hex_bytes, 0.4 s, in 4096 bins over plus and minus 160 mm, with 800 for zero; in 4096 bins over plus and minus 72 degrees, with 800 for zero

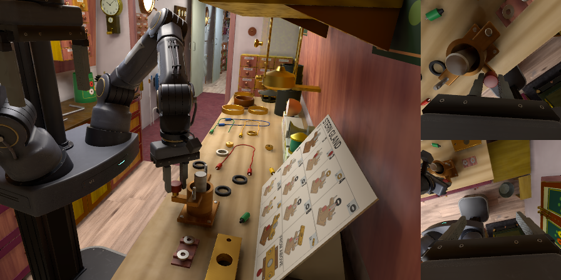R -239 103 430, 0 100 0, -36 0 -93, 110. L -72 381 613, 0 100 0, -87 0 -49, 30. Base. Camera 453, 2 38 92, 100 -4 0

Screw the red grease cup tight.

8008008008008008000008028038047FB800D05C44800800800
